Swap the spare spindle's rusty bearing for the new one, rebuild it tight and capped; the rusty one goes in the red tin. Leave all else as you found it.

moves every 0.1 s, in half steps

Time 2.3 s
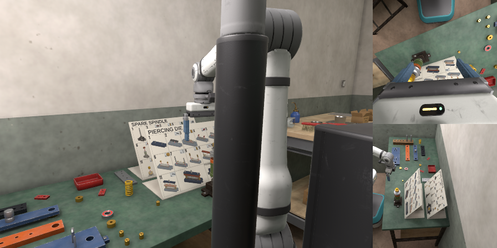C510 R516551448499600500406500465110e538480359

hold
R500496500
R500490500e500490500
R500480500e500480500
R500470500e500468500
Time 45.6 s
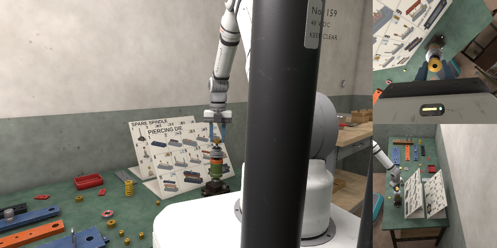C510 R534559477500600500599500486035e539441407

R505464498500504500500
R525474502500526500500
R550488504500552500500
R578496508500578500500
R594498510500596500500
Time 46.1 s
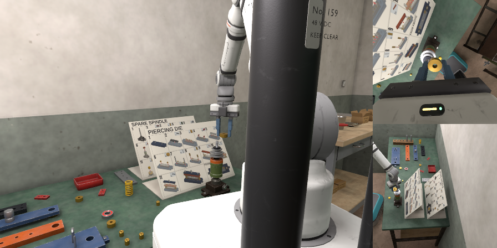C510 R543554478500600500589500455035e544440405

R595502507501606497500
R586510505501608497500
R568524504499606498500
R548540505500606500500
R528558503500606500500
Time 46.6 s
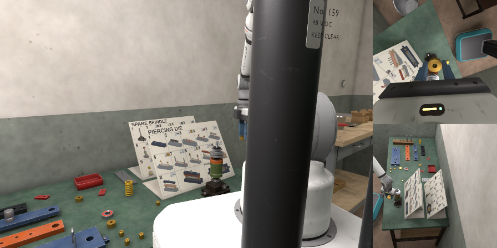C510 R562559480499600500515500401035e553443408

R512570501501608497500
R502578499501608497500
R500580500500606500500
R500580500500606500500
R500580500500608500500
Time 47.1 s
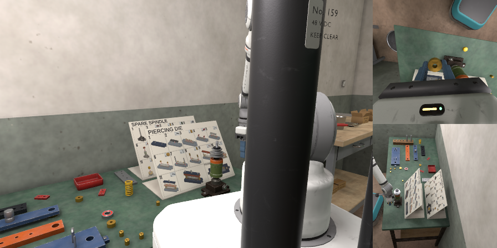C510 R564579480500600499428499430035e555453417

R499580498502608499500
R499584498502604499500
R500594500500590500500
R500604500500572500500
R499596498500542500500
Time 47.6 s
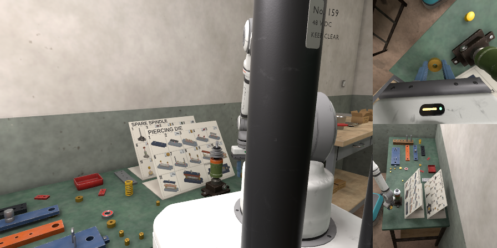C510 R564602480500600499400500506035e557468428

R499576498502518499500
R500548500
R500530500500500500514
R500512500
R499504498500500500500
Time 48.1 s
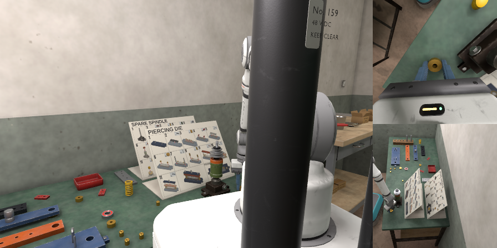C510 R564615480500600500401500514035e557477433

hold
R500500500
hold
hold
hold
R500474500
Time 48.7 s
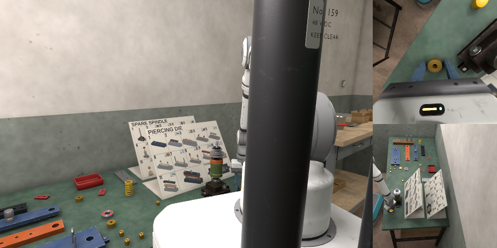C510 R564615480500600500401500514049e557477433

R500446500
R500414500
R501400497500500500524
R500392500
R500390500
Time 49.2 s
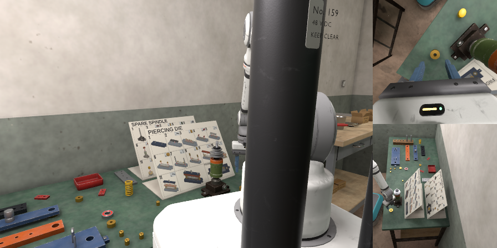C510 R564592479500600500401500514057e556462424

R501390502
R501390502
R500392500
R497392499
R479398498500496500500
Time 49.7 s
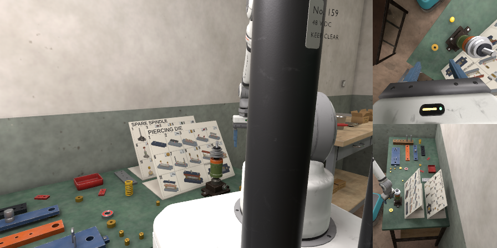C510 R564564480500600500401500514073e554446411

R457410497500490500500
R427440494498484501500
R405470493498480501500
R393494491500478500500
R397508490500480500500
